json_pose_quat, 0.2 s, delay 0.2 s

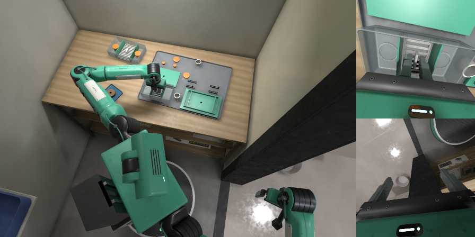R 434 -335 1092, 0 0 -100, -53 85 0, 110. L 347 498 834, 0 0 -100, 67 -74 0, 16. Base. Camera 111 -166 2014, 19 34 -92, 85 -52 -1
{"right": {"position": [0.434, -0.335, 1.092], "rotation": [0.002, 0.278, -0.961, 0.000], "gripper": 0.110}, "left": {"position": [0.347, 0.498, 0.834], "rotation": [0.001, -0.932, -0.361, -0.002], "gripper": 0.016}, "base": [0.000, 0.000, 0.000]}

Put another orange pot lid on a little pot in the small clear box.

{"right": {"position": [0.433, -0.335, 1.092]}, "left": {"position": [0.347, 0.498, 0.846]}}
